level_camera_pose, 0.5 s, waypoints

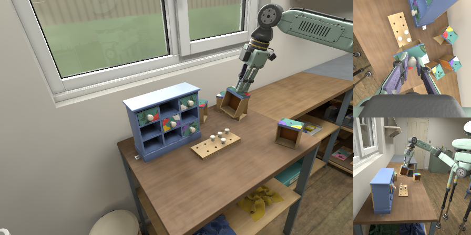R 222 279 709, -28 95 11, -21 -17 96, 19. Base. Camera 528, -5 48 87, 100 10 0
R556570427472595511479483596019 B500500500

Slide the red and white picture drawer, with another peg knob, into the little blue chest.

R528554404449580533532482593000
